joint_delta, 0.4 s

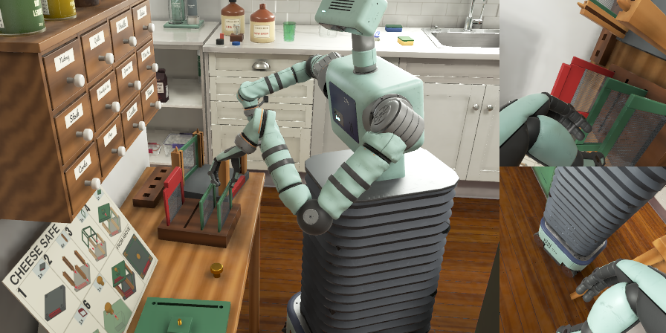R joints -27 72 15 97 123 -99 -73, 215 -550 741, -11 -32 -94, -12 94 -31, 43, tips 13 12 105, 18 67 105, 4 67 106. L joints 50 13 -35 119 61 -144 73, 479 39 895, 16 30 -94, -89 46 0, 26, tips 13 -20 105, 18 -59 105, 4 -59 105. Torso joints 193. Base. Camera 712 1263 1583, -22 -86 -45, -97 24 0

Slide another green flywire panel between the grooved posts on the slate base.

R501501499500499501502501t500499500 L492520471491463558486488t500494500i500506500m500506500 B500500500
